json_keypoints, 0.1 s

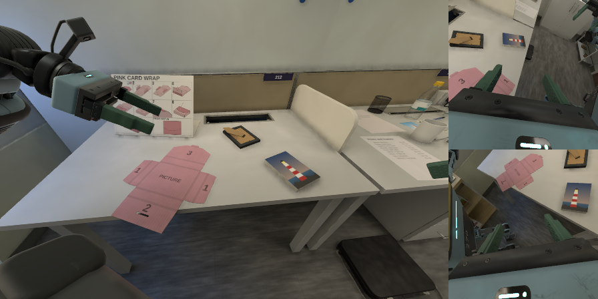R 434 -161 1042, 7 74 -67, 98 -19 -10, 85. L 427 286 1044, 46 -70 -54, -80 -59 9, 85. Base. Camera 235 36 1179, 72 33 -62, 41 -91 0
{"right": {"points": [425.7, -249.8, 1122.1, 382.9, -151.2, 1047.2, 485.6, -170.6, 1036.7]}, "left": {"points": [372.2, 370.0, 1109.8, 385.0, 254.6, 1049.1, 469.2, 316.7, 1039.8]}, "base": [0.0, 0.0, 0.000]}

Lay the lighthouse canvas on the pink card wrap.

{"right": {"points": [429.8, -249.9, 1119.1, 387.4, -151.3, 1044.1, 490.0, -170.9, 1033.8]}, "left": {"points": [386.2, 363.6, 1099.5, 396.0, 246.1, 1042.4, 480.4, 307.0, 1028.2]}, "base": [0.0, 0.2, 0.000]}
